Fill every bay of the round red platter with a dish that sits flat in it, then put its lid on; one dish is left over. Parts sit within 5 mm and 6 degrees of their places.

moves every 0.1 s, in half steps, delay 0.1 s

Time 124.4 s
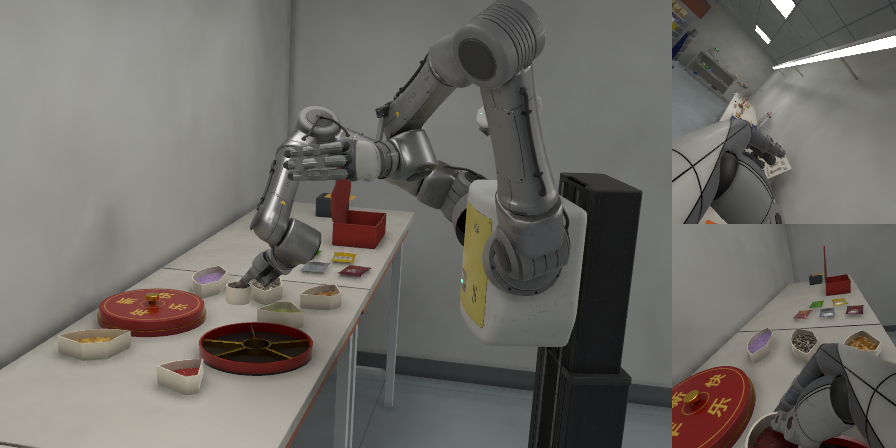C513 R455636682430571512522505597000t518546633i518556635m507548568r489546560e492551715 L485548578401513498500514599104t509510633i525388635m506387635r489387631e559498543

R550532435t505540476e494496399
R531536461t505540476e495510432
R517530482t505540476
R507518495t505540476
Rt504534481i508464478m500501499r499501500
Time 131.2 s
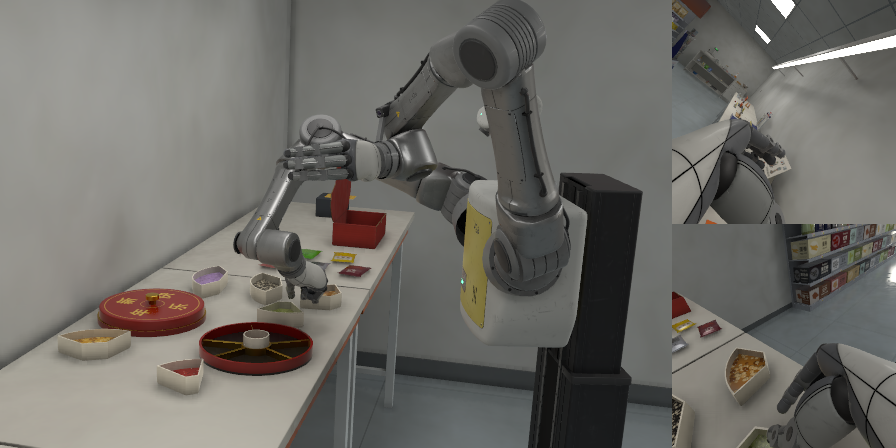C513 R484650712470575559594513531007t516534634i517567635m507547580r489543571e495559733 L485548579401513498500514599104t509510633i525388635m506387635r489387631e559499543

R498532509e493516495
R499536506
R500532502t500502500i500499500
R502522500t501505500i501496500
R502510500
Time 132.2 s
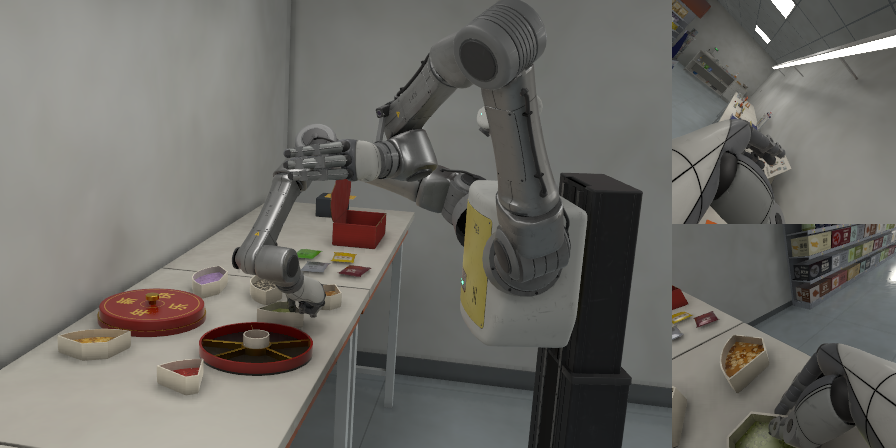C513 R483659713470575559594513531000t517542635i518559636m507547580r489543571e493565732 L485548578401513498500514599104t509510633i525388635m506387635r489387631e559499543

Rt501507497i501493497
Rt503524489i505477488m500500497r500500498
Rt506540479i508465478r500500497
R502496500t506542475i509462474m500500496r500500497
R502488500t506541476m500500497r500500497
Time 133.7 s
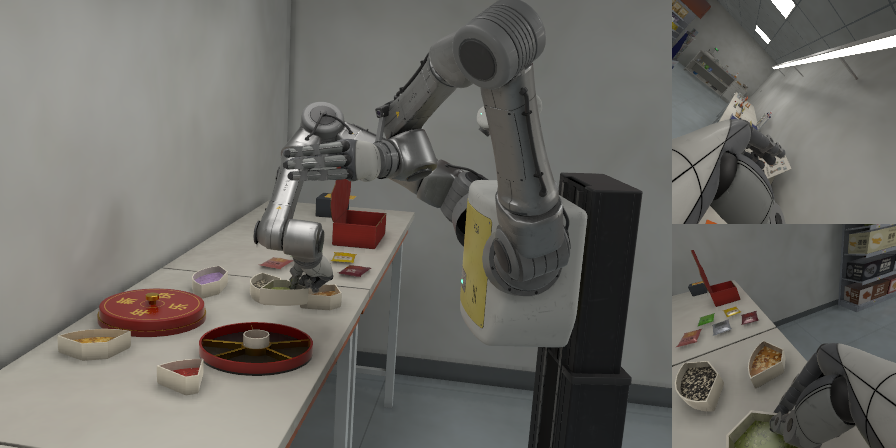C513 R483641701449575543575513565000t518545633i518556635m507548568r489546560e495551726 L485548579401513498500514599104t509510633i525388635m506387635r489387631e559498543

R502498438500438500500t506540476e491484447
R502498438500438500500t506540476e494484448
R500498437498438500500t506540476e497484454
R500498439498438500500t506540476e500484459
R500498439500438500500t506540476
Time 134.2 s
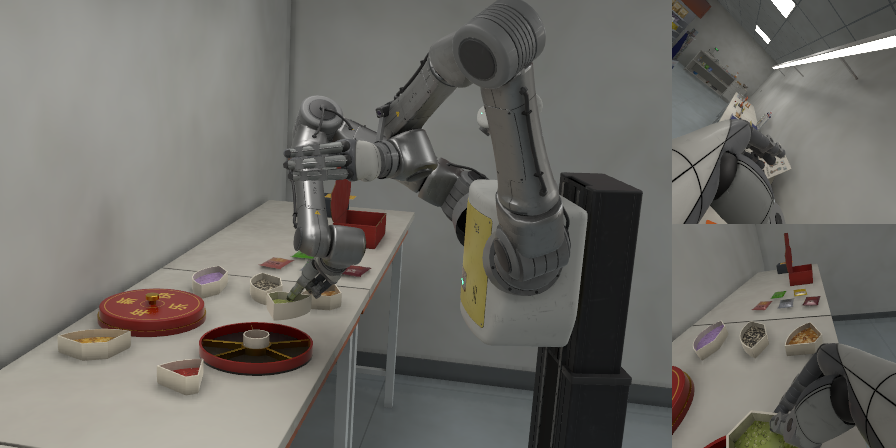C513 R482641683434575509528513595000t518545633i518556635m507549568r489547560e493547711 L485548578401513498500514599104t509510633i525388635m506387635r489387631e559498543

R500498441500438500500t506540476
R499500445500442500500t506540476
R500506457500454500500t506540476
R500512471500470500500t506540476
R499510486498484500500t506540476
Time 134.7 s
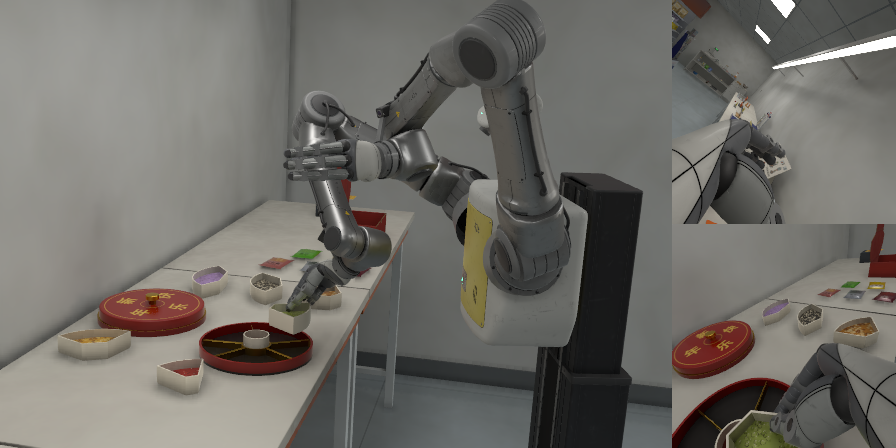C513 R482642668437575478481512597000t518545633i518556635m507549568r489547560e493544704 L485548578401513498500514599104t509510633i525388635m506387635r489387631e559498543

R501506496t506540476
Rt506540476
R502498502500500500500t505540476
Rt505540476
Rt505540476
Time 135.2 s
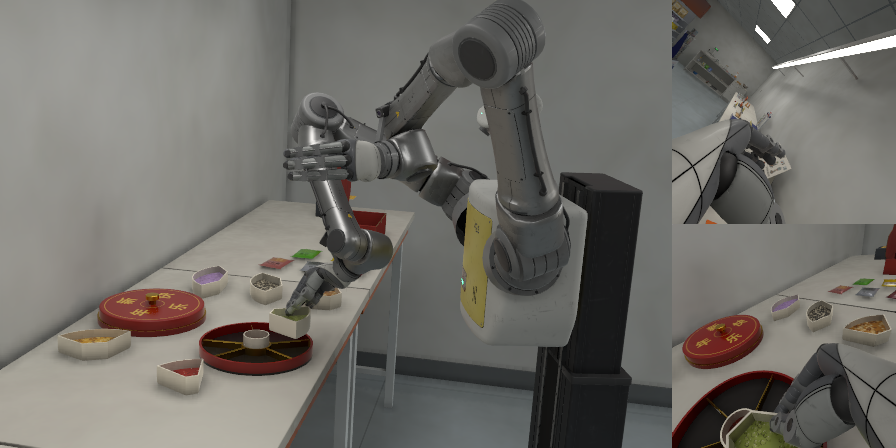C513 R481644667439575475476512596000t518545633i518556635m507549568r489547560e493545703 L485548578401513498500514599104t509510633i525388635m506387635r489387631e559498543

Rt505540476
R504500501500498500500t505540476
R504502501t505540476
R504508501502498500500t505540476
R504516499t505540476
R504524499t505540476
R502528502t505540476
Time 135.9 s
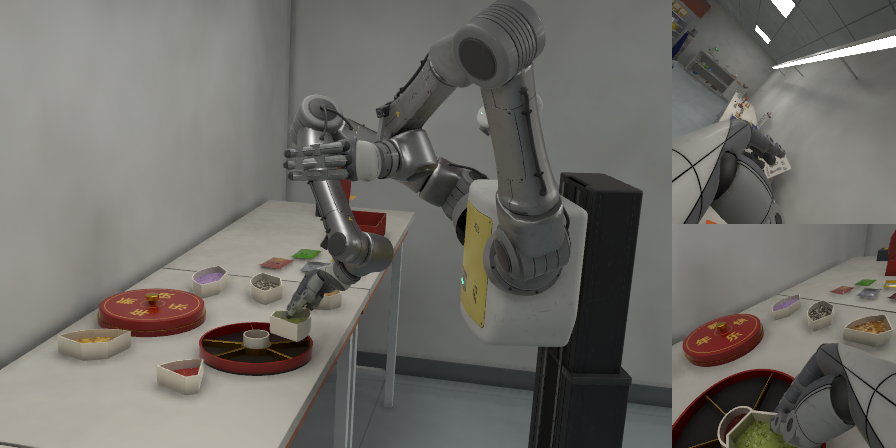C513 R482646667439575475475511596000t518545633i518556635m507549568r489547560e492546702 L485548578401513498500514599104t509510633i525388635m506387635r489387631e559498543

R502530502t505540476e489526488
R502532502t505540476e491526484
R502530502t505540476
R502528500t505540476
R502522502t505540476
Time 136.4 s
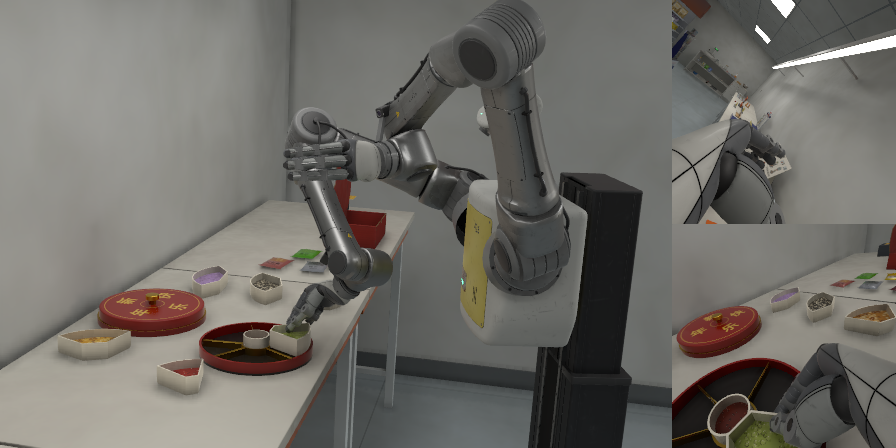C513 R482654667439575475475511596000t518545633i518556635m507549568r489547560e489553698 L485548578401513498500514599104t509510633i525388635m506387635r489387631e559498543

R502514502t505540476
R502506502t505540476
R502502500t503531484i506469483
Rt501511496i502489496
Rt500499500i500501500
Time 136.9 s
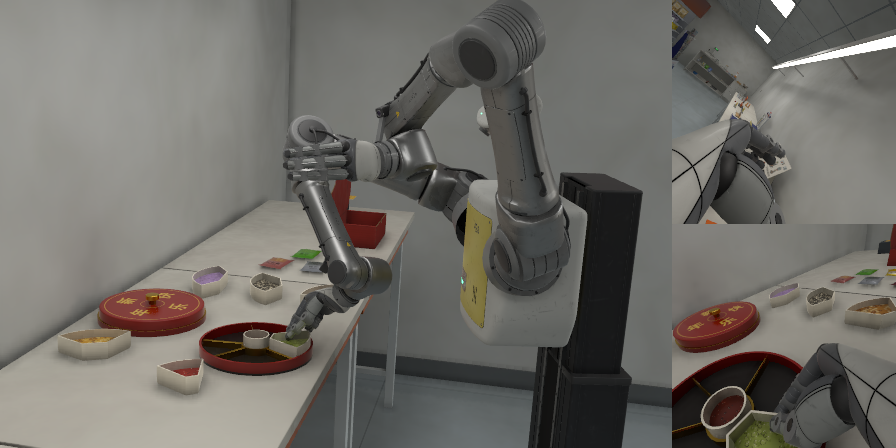C513 R482658667439575475475511596000t518545633i518557635m507549568r489547560e488557697 L485548578401513498500514599104t509510633i525388635m506387635r489387631e559498543

hold
hold
Rt500500499i500500499
R502500502t500498499i500502499
Rt499493500i499507500m500499503r500499503
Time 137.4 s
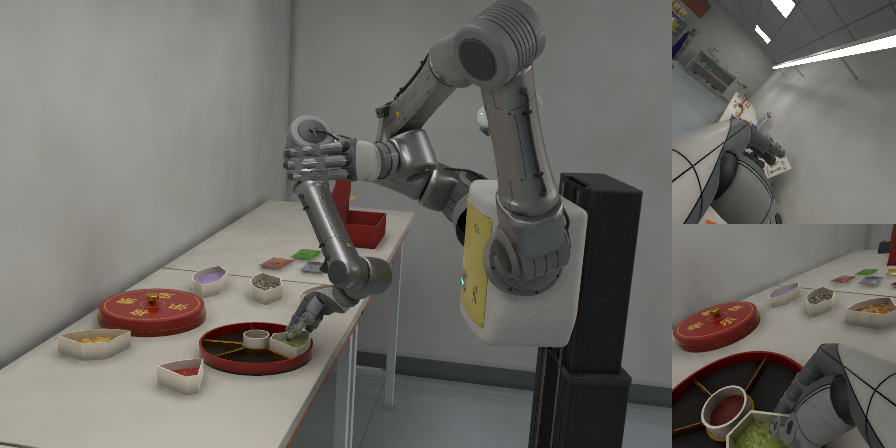C513 R482658667439575475475512596000t517542633i518559635m507549568r489547560e488557697 L485548578401513498500514599104t509510633i525388635m506387635r489387631e559498543

Rt498491501i498509501m500498505r500497506
Rt499491501i499505501m500499508r500497507
R502500502t499493501m499500505r500498507
Rm499501504
Rm500500502r500500503
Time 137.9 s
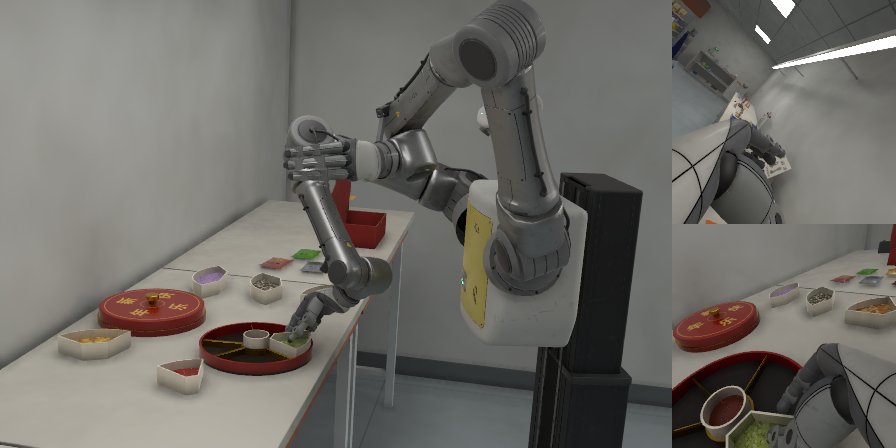C513 R482658667439575475475512596008t516533634i517567635m507547576r489543569e488557697 L485548578401513498500514599104t509510633i525388635m506387635r489387631e559498543

Rm500500502r500500502
Rm500500502r500500502
R500496502t500499501m500500502r500500502
R500486502m500500502
R500466500t500502500
R502442500t501503500
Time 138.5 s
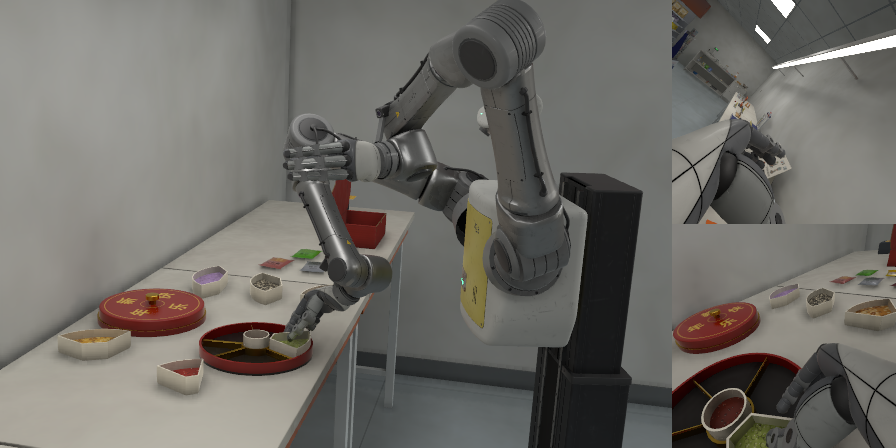C513 R482656667439575475475512596010t515531635i517567635m507547580r489543572e488556698 L485548578401513498500514599104t509510633i525388635m506387635r489387631e559498543

R495438495500498500500r500500499
R480450484
R456472466500496500500
R430488447500494500500
R413498432500492502500e499502474
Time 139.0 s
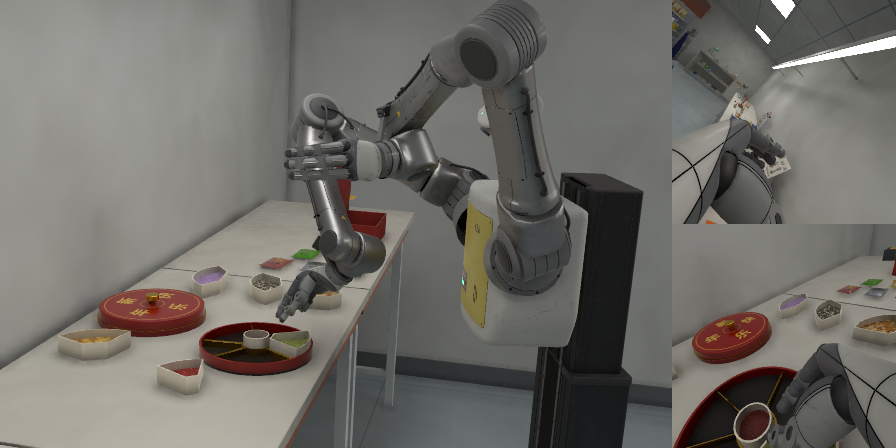C513 R476645662440576474473511596007t516534635i517566635m507547580r489543571e492545701 L485548578401513498500514599104t509510633i525388635m506387635r489387631e559498543

R405498423500492502500e495508464
R402498420500492502500e493516463
R400498420500490502500e491522463
R401500422500490502500
R403498423500490502500
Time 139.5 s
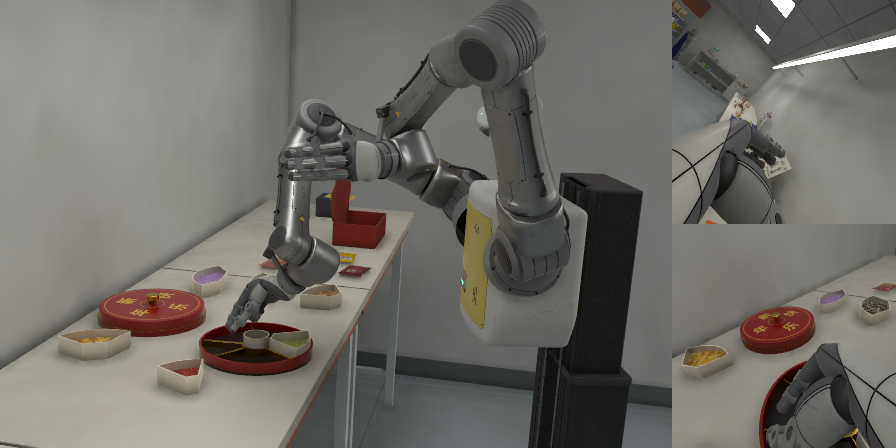C513 R450645641442576471466510594007t516534635i517566635m507547580r489543571e491548693 L485548578401513498500514599104t509510633i525388635m506387635r489387631e559498543

R413504432498492502500
R430514445498494502500
R454520464498496502500
R478518482
R495512495
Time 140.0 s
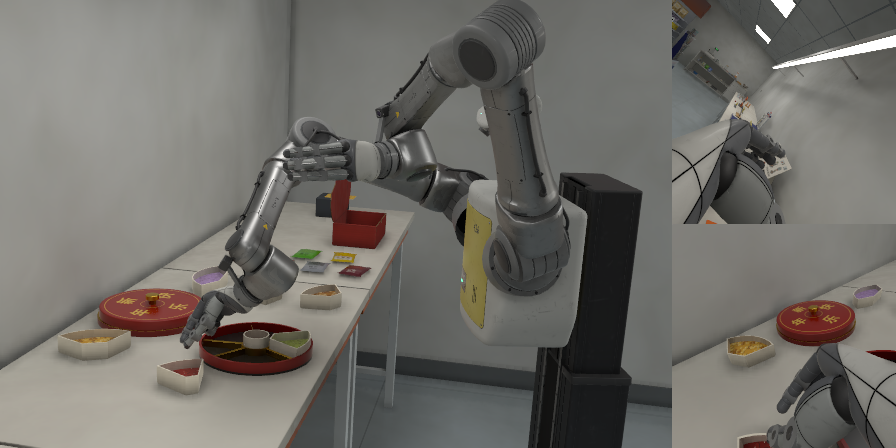C513 R432648627443576468462510592007t516534635i517566635m507547580r489543571e489556683 L485548578401513498500514599104t509510633i525388635m506387635r489387631e559498543

hold
R502500502500498500500
hold
hold
R498504500
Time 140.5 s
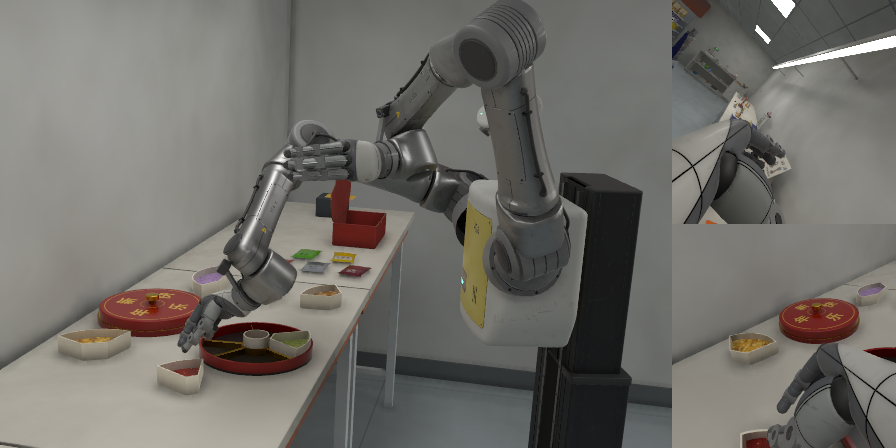C513 R432649626443575468461510592007t516534635i517566635m507547580r489543571e489558683 L485548578401513498500514599104t509510633i525388635m506387635r489387631e559498543

R496510501
R494522499
R491532498
R496536499
R500532500t501503500i500499500
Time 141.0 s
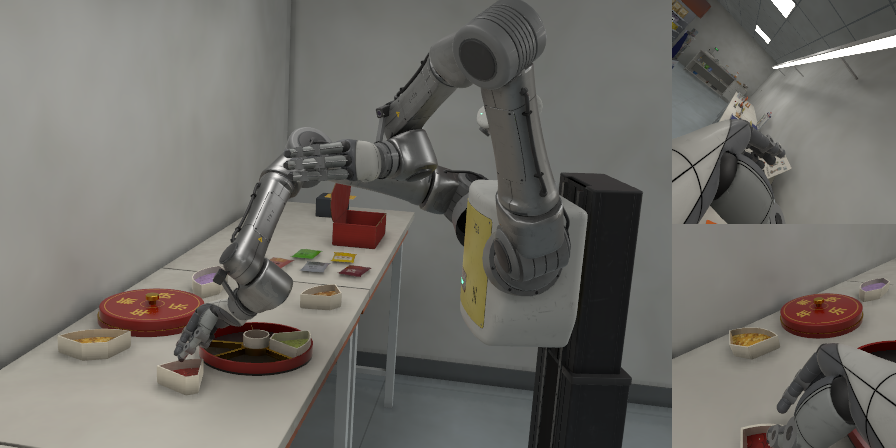C513 R430654625443575468461510591007t516534635i517566635m507547580r489543571e488562681 L485548578401513498500514599104t509510633i525388635m506387635r489387631e559498543

R502522502t501506500i500496500
R502510502t501506500i500496500
Rt501506500i500495500
Rt501505500i501495500
Rt501505500i501495500
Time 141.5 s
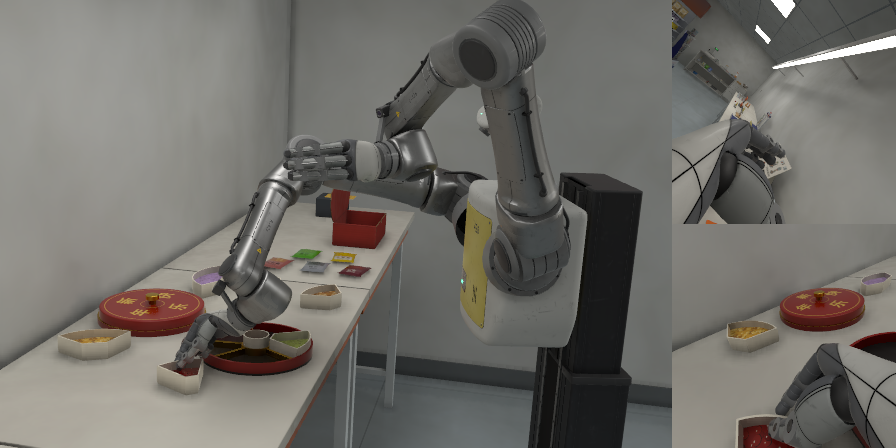C513 R430659625443575468461510592000t517541635i517561636m507547580r489543571e487566680 L485548578401513498500514599104t509510633i525388635m506387635r489387631e559498543

Rt501504500i501495500
Rt501509497i501492497
Rt503525488i504476488m500500497r500501497
Rt506540477i508463477r500500497
Rt506543474i509460473m500500496r500500497
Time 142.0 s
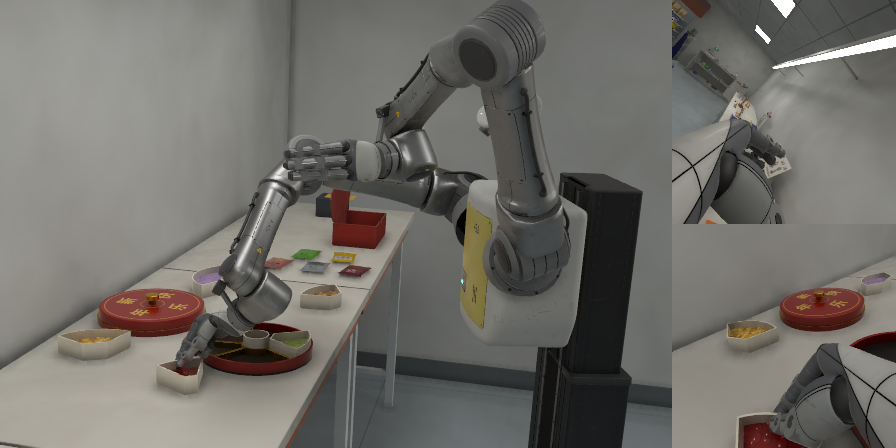C513 R430659625443575468461510592000t518545634i518557635m507547578r489544569e487566680 L485548578401513498500514599104t509510633i525388635m506387635r489387631e559498543

Rt506542474m500500497r500500497
Rt506542474m500500497r500500497
R502496502t506542474m500500497r500500497
Rt506541475i509460473m500500497r500501497
Rt506541475m500500497r500501497
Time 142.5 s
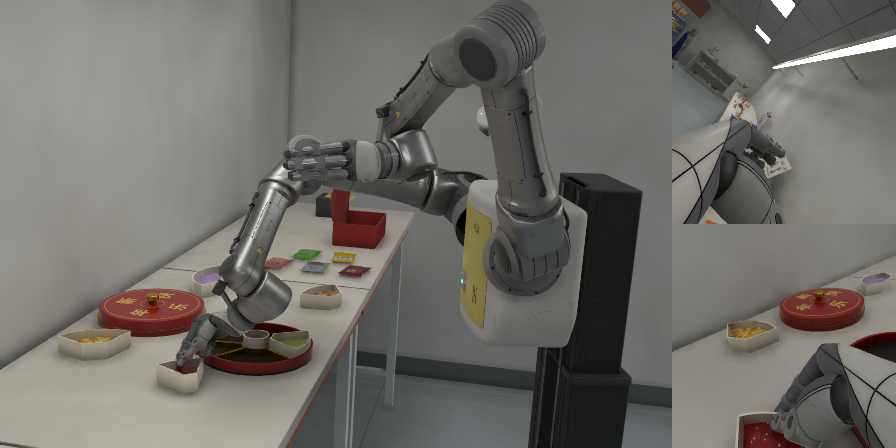C513 R430659625443575468461510592000t518546634i518557635m507547573r489544565e487566680 L485548578401513498500514599104t509510633i525388635m506387635r489387631e559498543

Rt506541475m500500497r500501497
Rt506541475m500500497r500501498
Rt506541475m500501497
R503490504t506541475r500502499
R502482502t506541475
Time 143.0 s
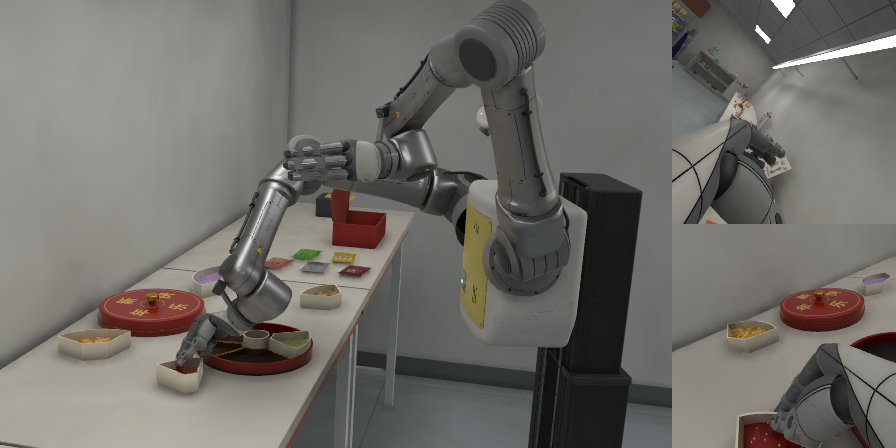C513 R430659625443575468461510592000t518546634i518557635m507548569r489546561e487566680 L485548578401513498500514599104t509510633i525388635m506387635r489387631e559498543

R502464502t506541475
R500440502t506541475
R488426502500496500500t506541475
R470428502500488500500t506541475
R443446499498474500500t506541475
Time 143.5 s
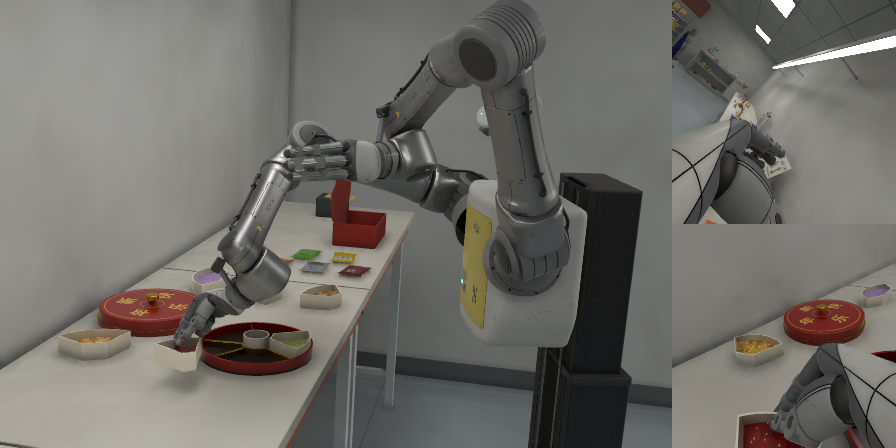C513 R428646625444576467459510591000t518546634i518557635m507548568r489547560e489558683 L485548578401513498500514599104t509510633i525388635m506387635r489387631e559498543

R412470497498460500500t506541475e496500542
R398490502498450500500t505541475
R400496508500444500500t505541475
R422498518498442500500t505541475
R455498529498440502500t505541475
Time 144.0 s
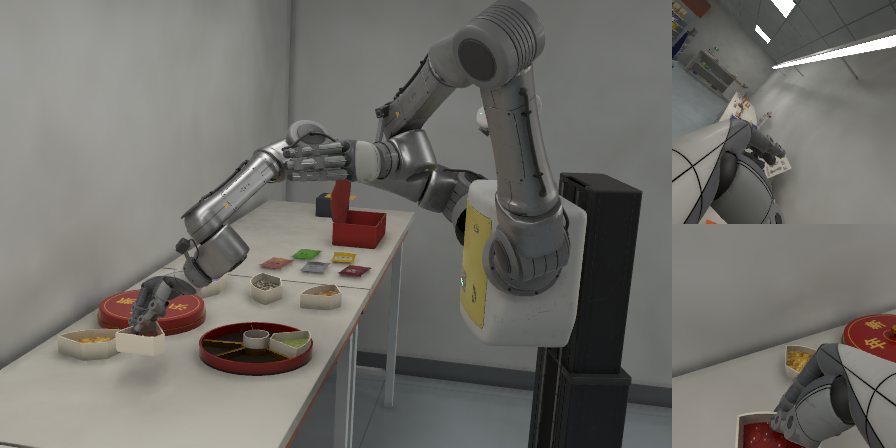C513 R406641624462576448428510568000t518546634i518557635m507548568r489547560e487559694 L485548578401513498500514599104t509510633i525388635m506387635r489387631e559498543

R486498542498440502500t505541475
R507496547498440500500t505541475
R534498557496440501500t505541475
R563500569496440501500t505541475
R593498577496440501500t505541475
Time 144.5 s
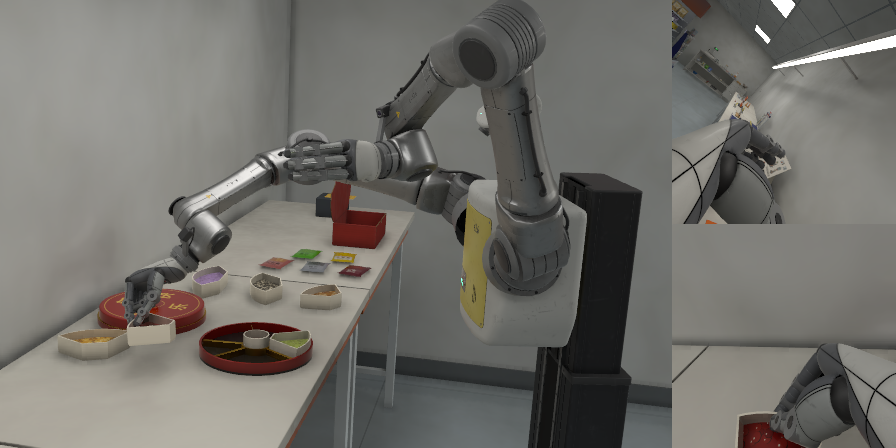C513 R407641634493576436403510523000t518546634i518557635m507548568r489547560e488567718 L485548578401513498500514599104t509510633i525388635m506387635r489387631e559498543

R614498583496442501500t505541475
R615500575496450501500t505541475
R598508560498460500500t505541475
R568510535498472498500t505541475
R536512515497484496500t505541475
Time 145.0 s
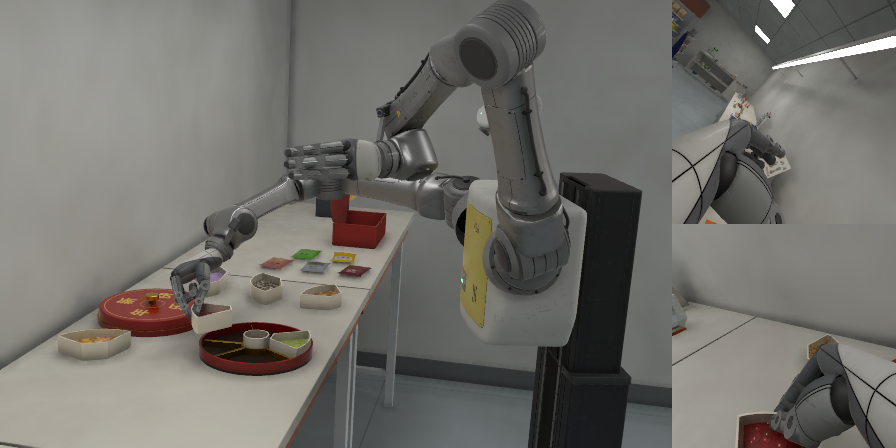C513 R433642653518576438402509482000t518546634i518557635m507548568r489547560e501583753 L485548579401513498500515599104t509510633i525388635m506387635r489387631e559498543

R515508503t505541475
R506504499500498498500t505541475
R506498499t505541475
Rt505541475
Rt505541475
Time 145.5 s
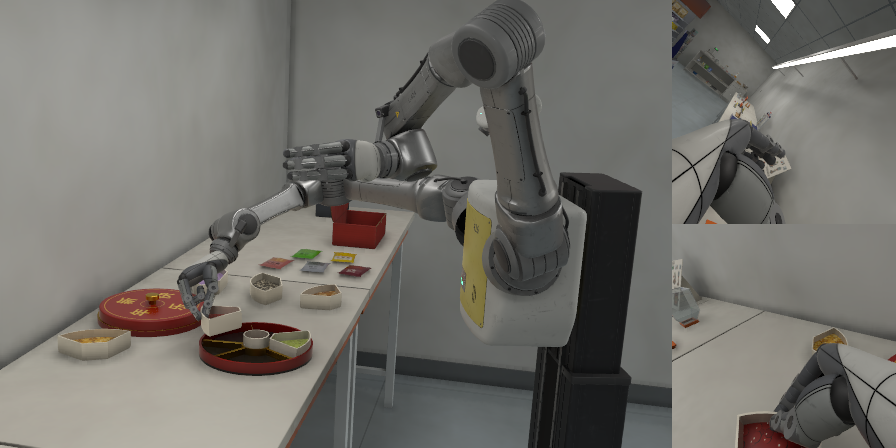C513 R436643654522575438403510478000t518546634i518557635m507548568r489547560e504588756 L485548579401513498500514599104t509510633i525388635m506387635r489387631e559498543

Rt505541475
R502498498t505541475
R501500496t505541475
Rt505541475
Rt505541475
Rt505541475
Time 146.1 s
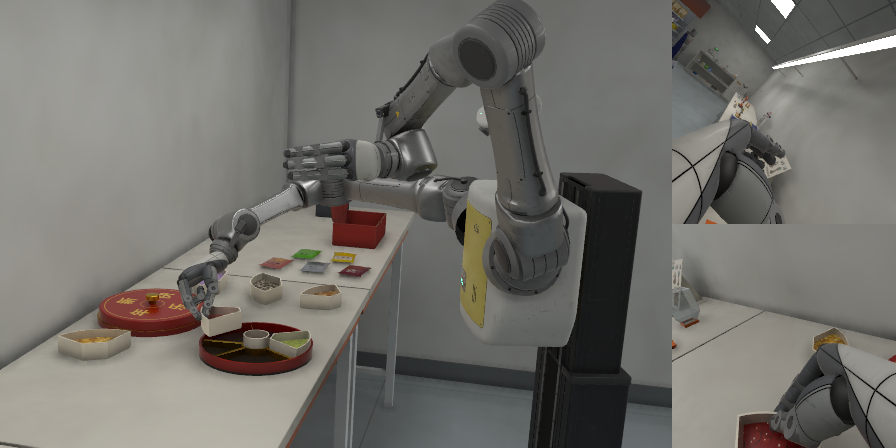C513 R435644654522575438403510478000t518546634i518557635m507548568r489547560e504588756 L485548579401513498500514599104t509510633i525388635m506387635r489387631e559498543

Rt505541475
Rt505541475
R504496499499498504500t505541475i509459472
R506498499498498509500t505541475
R508504500498496511500t505541475
R508510500498496509500t505541475
R506520501t505541475
R504526499t505541475
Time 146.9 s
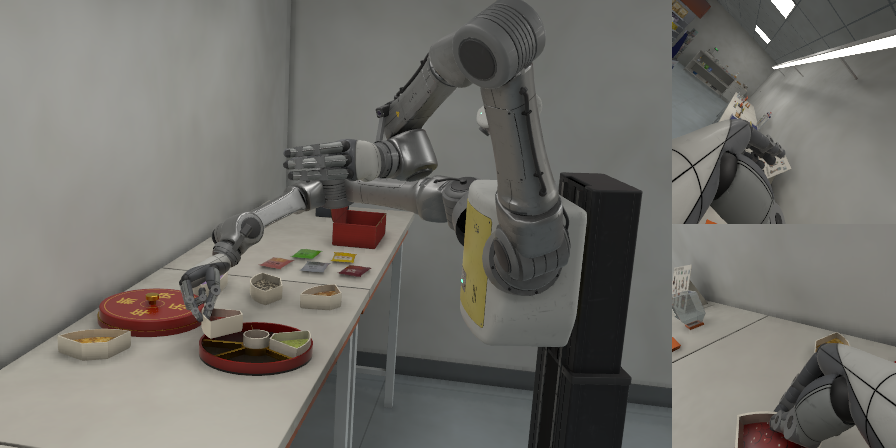C513 R436645654519575437403504475000t518546634i518557635m507548568r489547560e505590758 L485548579401513498500514599104t509510633i525388635m506387635r489387631e559498543

R502532500t505541475
R502532498t505541475
R502532498t505541475
R502530498502500500500t505541475
R502524500t505541475
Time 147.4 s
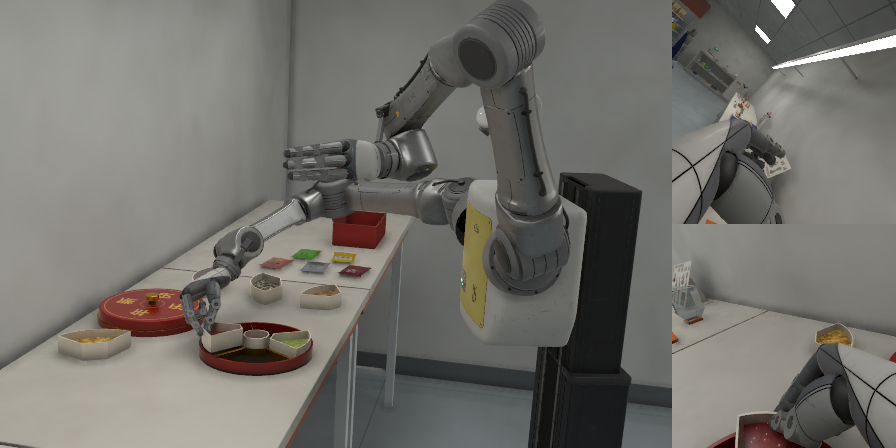C513 R436653654519575437403503475000t518546634i518557635m507548568r489547560e505596757 L485548579401513498500514599104t509510633i525388635m506387635r489387631e559498543

R504518499t505541475
R502508500t505541475
R502502500t503532483i506467481
R502500498t501511496i502488495
Rt500499500i500501500e497500496
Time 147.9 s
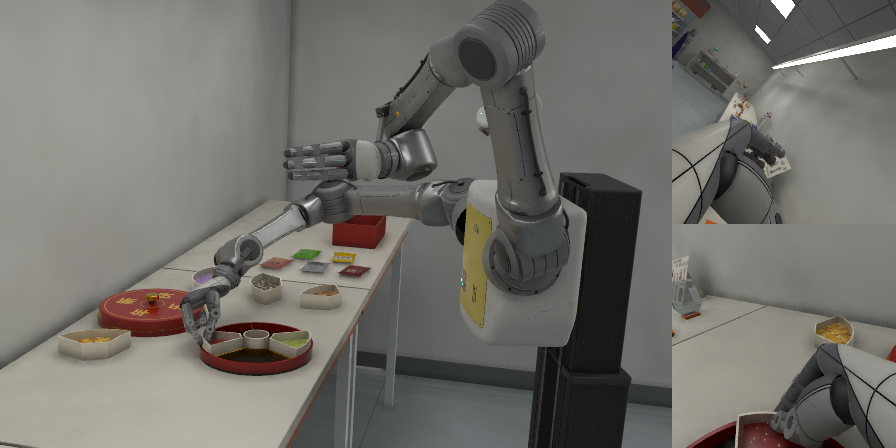C513 R436657654519576437403503475000t518546634i518557635m507548568r489547560e505599757 L485548579401513498500514599104t509510633i525388635m506387635r489387631e559498543

hold
R502500500i500501500
Rt500500499
Rt500498500i500502500
Rt499492500i499507500m500499503r500499503
Rt498490500i498509500m500497505r500497507
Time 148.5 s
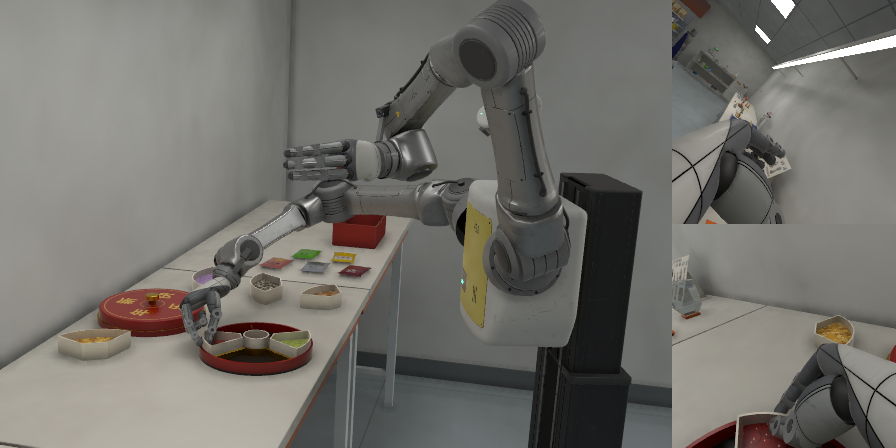C513 R436658654519576437403504475000t517543634i518560635m507548568r489547560e505599756 L485548579401513498500514599104t509510633i525388635m506387635r489387631e559498543

Rt498489500i498505500m500499507r500497507
R504498499t498491500i499501500r500498506
R504488499i500499500m500500503r500499504
R502474500t499496501m500500502
R502450500t500501501m500500502
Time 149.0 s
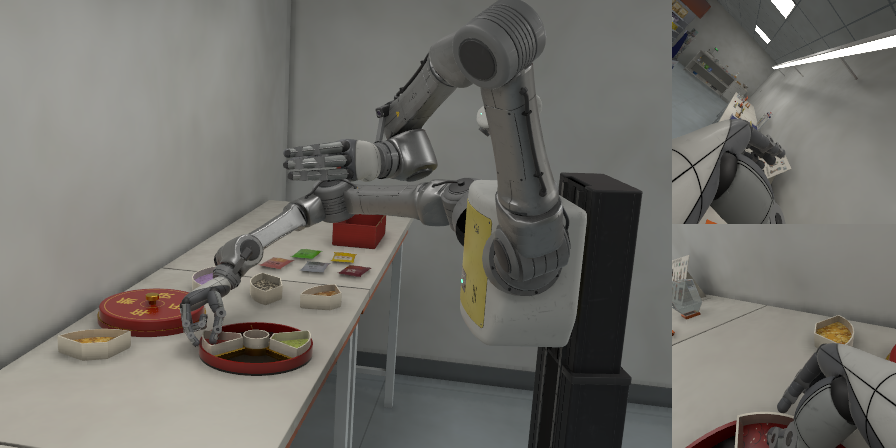C513 R436657654519576437403504475010t515531633i516567635m507546576r489543570e505598757 L485548579401513498500514599104t509510633i525388635m506387635r489387631e559498543

R503436504502498500500t501504501m500500502r500500501
R506442519508498500500m500500502
R510462539519500502500t501503500m500500502e508440511 Le496500501
R514478569531500504500e515422515
R516486593544498506500m499501501
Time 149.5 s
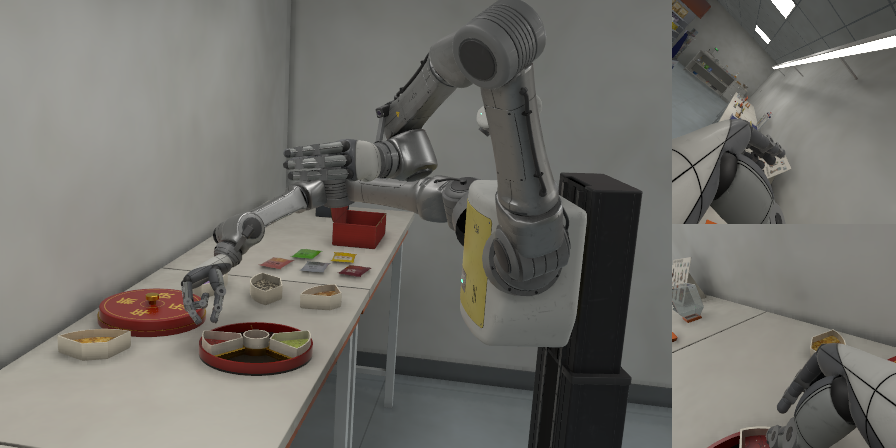C513 R437646658519579442403504475007t516534635i517567635m507546579r489543571e506587759 L485548579401513498500514599104t509510633i525388635m506387635r489387631e559498543

R520492610550496506500
R520494618554496506500
R522496622556496505500m500500501
R520496620558494505500
R520498620558494505500e524452509
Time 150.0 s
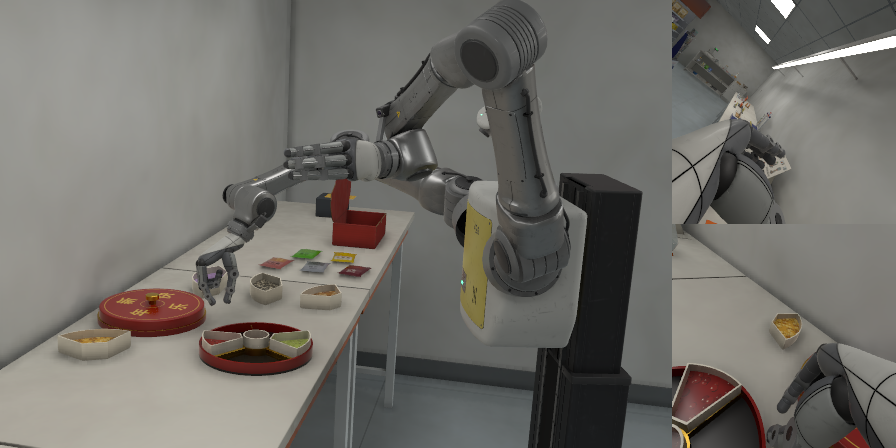C513 R441644687514597480403509476007t516534634i517567635m506547580r489543571e515569765 L485548579401513498500514599104t509510633i525388635m506387635r489387631e559499543

R522498618558492505500e524458509
R522500618558492505500e522466508
R522502620558492505500e522476510
R522500620556492505500e522480510
R522502620556492505500
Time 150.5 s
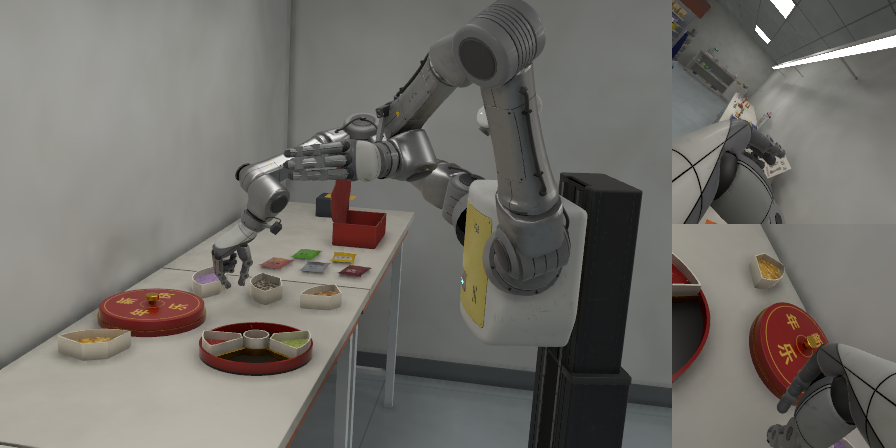C513 R445645721508595529404516476006t516534634i517567635m507547580r489543571e522559769 L485548579401513498500514599104t509510633i525388635m506387635r489387631e559498543

R522504618556490505500
R520506612554490506500
R519514594545492503500
R516520570535494501500
R508520541523496502500
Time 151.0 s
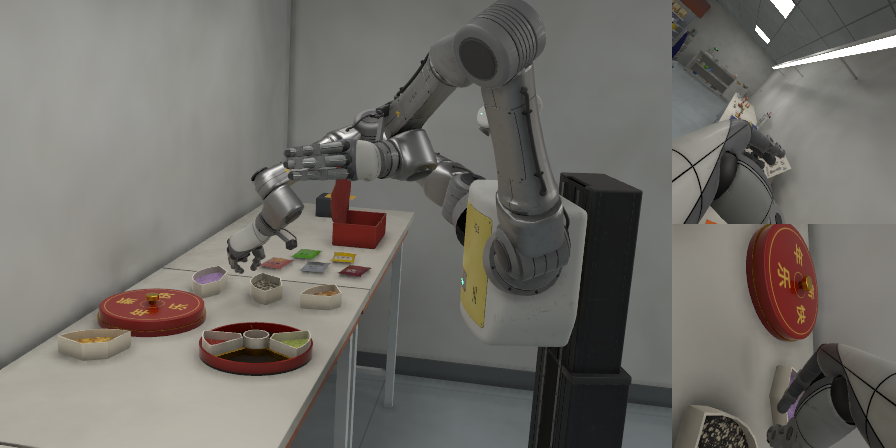C513 R449646751500574568405521477006t516534634i517567635m507547580r489543571e529557773 L485548579401513498500514599104t509510633i525388635m506387635r489387631e559498543

R505514517
R503506504
hold
hold
hold
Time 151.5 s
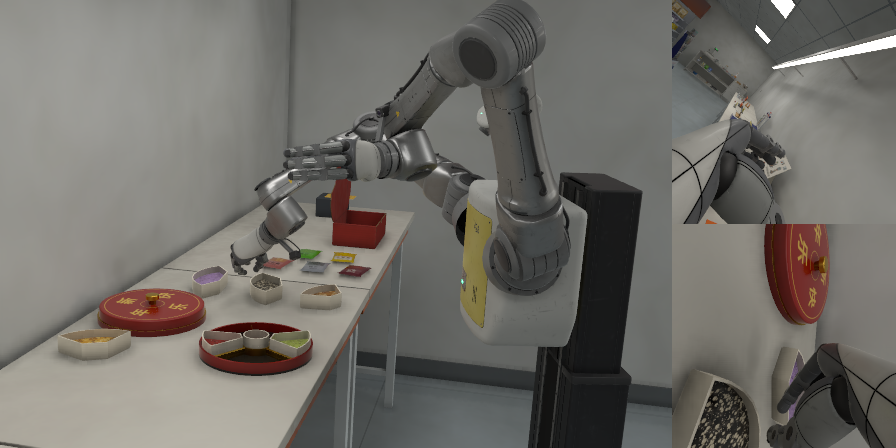C513 R450649758498567574405522477006t516534634i517567635m507547580r489543571e529559774 L485548579401513498500514599104t509510633i525388635m506387635r489387631e559498543

R502504502
R501510506
R502520510
R502530510
R501536506
R502534500t500502500i500499500
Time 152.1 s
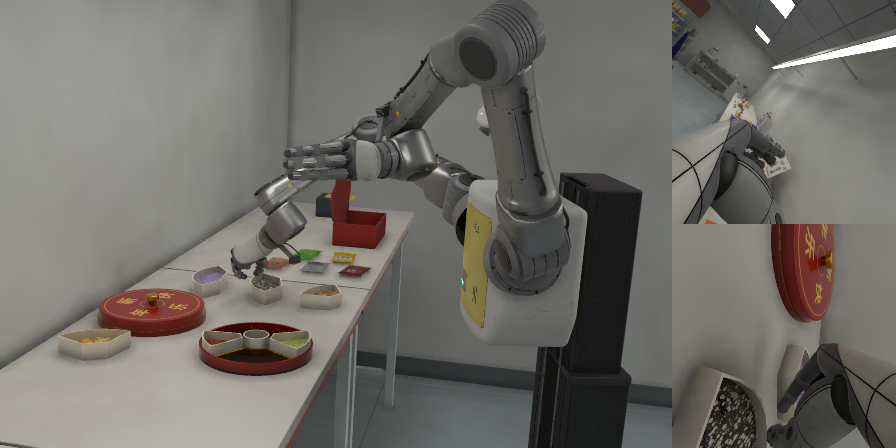C513 R450653760498567574405522477006t516534634i517567635m507547580r489543571e528561774 L485548579401513498500514599104t509510633i525388635m506387635r489387631e559498543

R502520498t501505500i501495500
R504508497t501505500
Rt501505500i500495500
R502498498t501505500i500495500
Rt501505500i500495500
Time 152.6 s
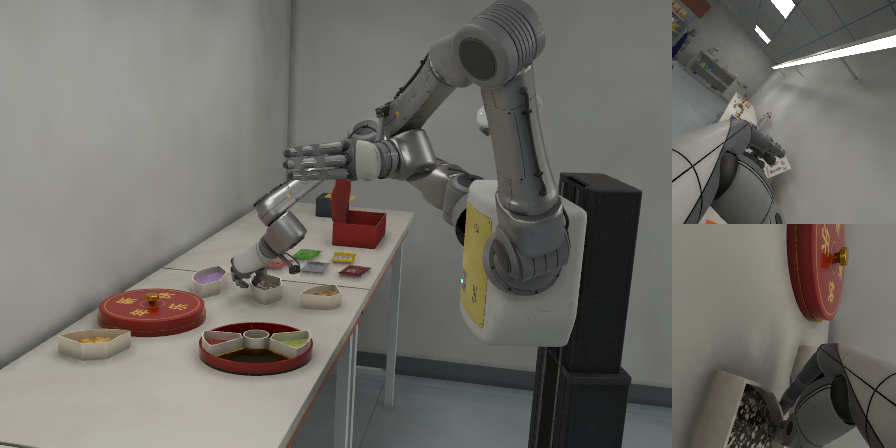C513 R450658760498567574405523477000t517540634i517562636m507547580r489543571e526563773 L485548579401513498500514599104t509510633i525388635m506387635r489387631e559498543

Rt501503500i501495500
Rt502516494i503485494m500500498r500500499
Rt504532484i506470483m500500496r500500497
Rt506543474i509460472
Rt506541475m500500497r500500497
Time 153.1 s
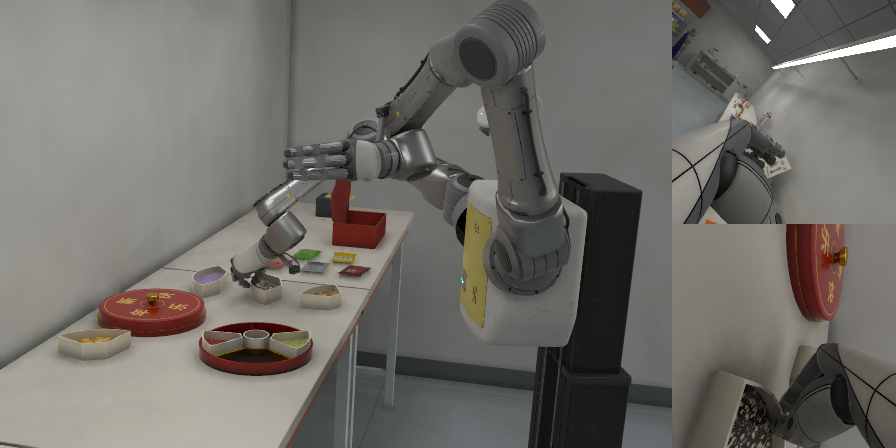C513 R450658760498567574405522477000t517544634i518557635m507547578r489543570e526564773 L485548579401513498500514599104t509510633i525388635m506387635r489387631e559498543

Rt505541476i509459473m500500497r500500497
Rt505540476m500500497r500500497
Rt505540476m500500497r500500497
R502496500t505540476m500500497r500501497
Rt505540476m500500497r500501497
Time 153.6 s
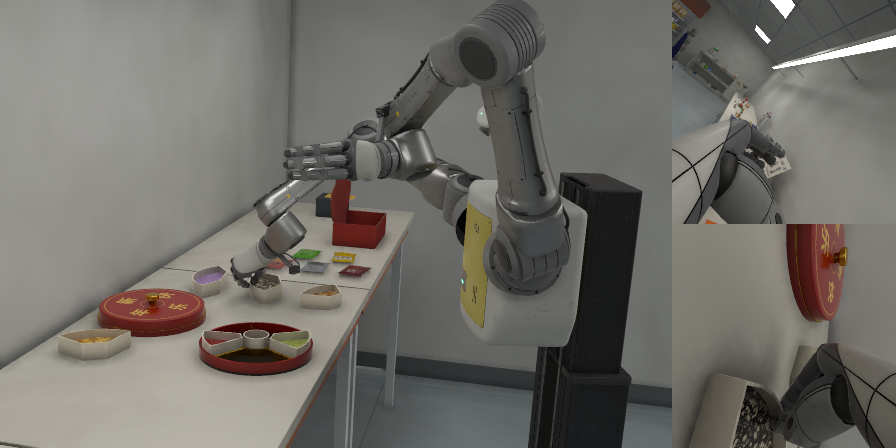C513 R450658760498567574405522477000t518546634i518558635m507547572r489544564e526564773 L485548579401513498500514599104t509510633i525388635m506387635r489387631e559498543

Rt505539476m500500497
Rt505539476i509459472m500500497r500501498
Rt505539476m500501498
R504490497t505539476m500501498r500501499
R504480497t505539477i509458472r500502499
R502462498t505539477e505478497
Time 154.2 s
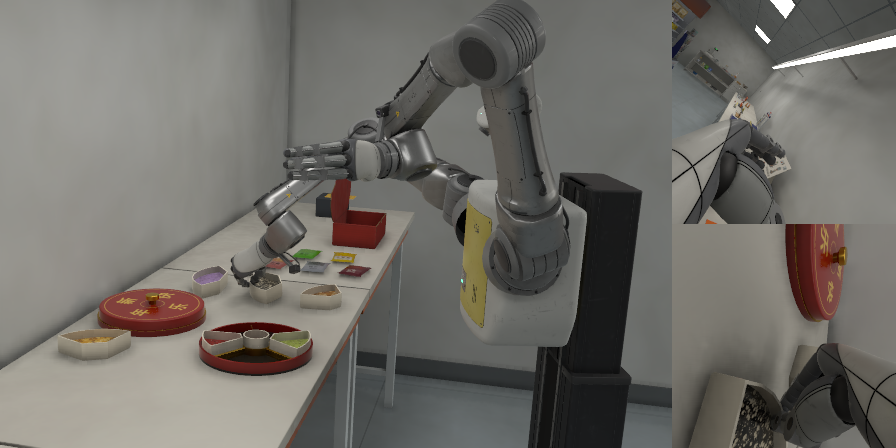C513 R450658760498567574405522477000t518546633i518558635m507548568r489545561e526563773 L485548579401513498500514599104t509510633i525388635m506387635r489387631e559498543

R501440496t505539477e514468499
R503426485502496500500t505539477e521470504
R506426470502492500500t505539477e521474504
R510444447500484500500t505539477e510478498
R514468418500474498500t505539477
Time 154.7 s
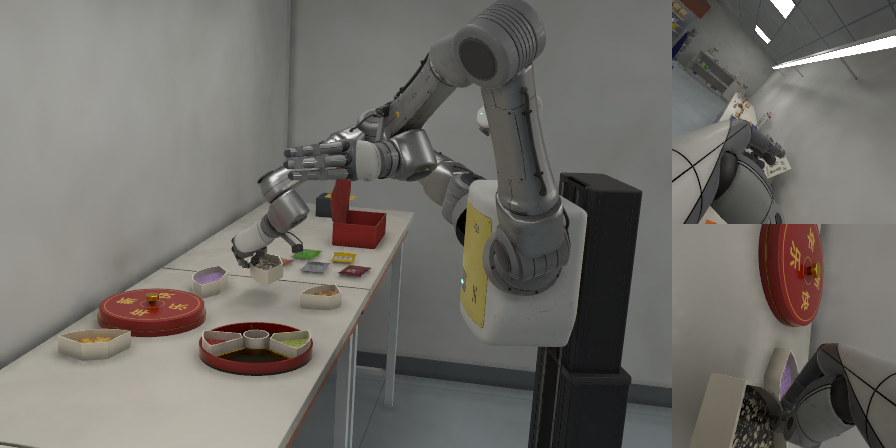C513 R450643756494566574406522473000t518546633i518558635m507548568r489547560e531557775 L485548579401513498500514599104t509510633i525388635m506387635r489387631e559498543

R516488397502466498500t505539477
R518496384502462500500t505539477
R519498380500462500500t505539477
R521498380500462500500t505539477
R521498380500462500500t505539477e456492464
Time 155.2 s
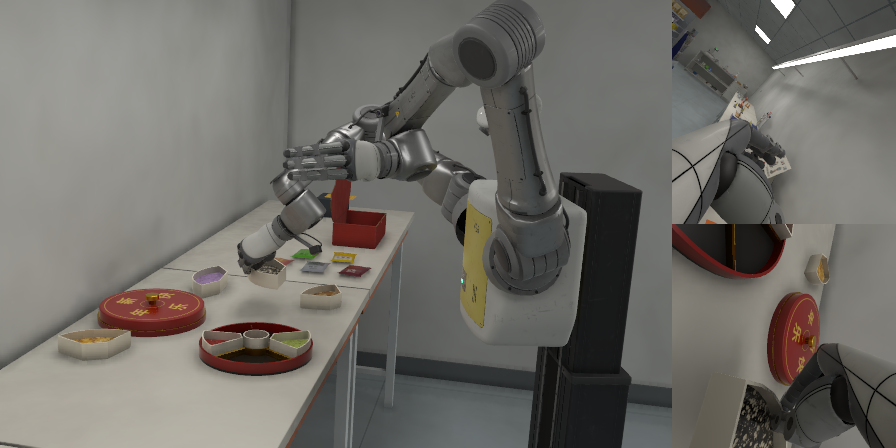C513 R454641729472566570419522446000t518546633i518558635m507548568r489547560e527554771 L485548579401513498500514599104t509510633i525388635m506387635r489387631e559498543

R521498380500460498500t505539477e455490460
R519498380500460498500t505538477e455490458
R519498380500460498500t505538477
R519498382498460500500t505538477
R519498382498462500500t505538477
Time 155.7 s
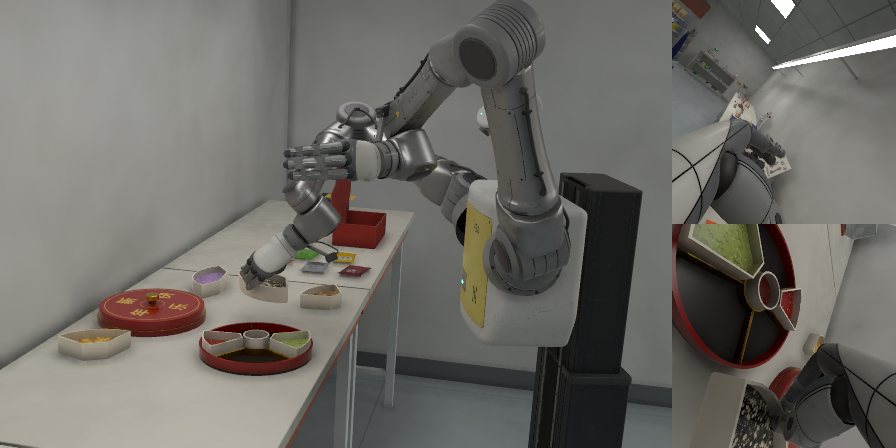C513 R458641697450566556443523421000t518546633i518558635m507548568r489547560e516552760 L485548579401513498500514599104t509510633i525388635m506387635r489387631e559498543

R518498384500462500500t505538477
R517498382500460500500t505538477
R518498384500460500500t505538477
R518496384500460498500t505538477e460490431
R516496385500460498500t504538477i509458471e465470415
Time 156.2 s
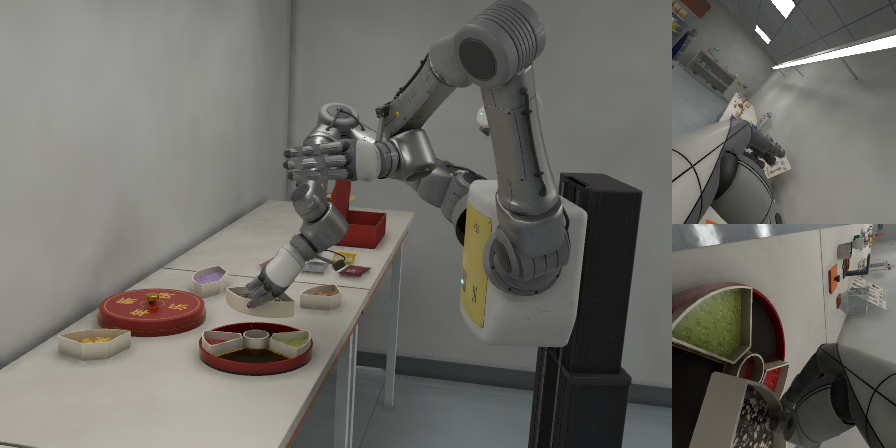C513 R461641667434566536473523407000t518546633i518558635m507548568r489547560e504552746 L485548579401513498500514599104t509510633i525388635m506387635r489387631e559498543

R515496383498460500500t504538477e470456402
R517500389498462500500t504538477e478456398
R514502397500464500500t504538477e484458399
R511504420500472500500t504538477e488474421
R508508447500482500500t504538477e488496451
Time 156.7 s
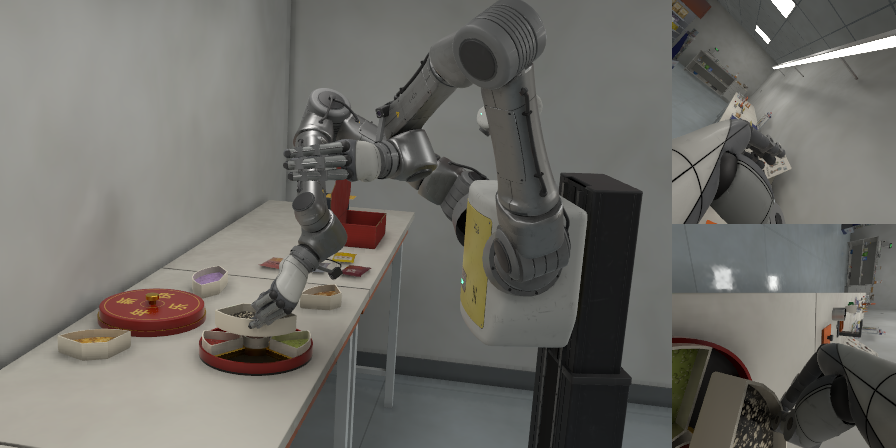C513 R465641637426566512505523403000t518546633i518558635m507548568r489547560e497543721 L485548578401513498500514599104t509510633i525388635m506387635r489387631e559498543

R505510475498490498500t504538477e491508477
R502506491t504538477e495508493
R502500500500498500500t504538477
Rt504538477
Rt504538477
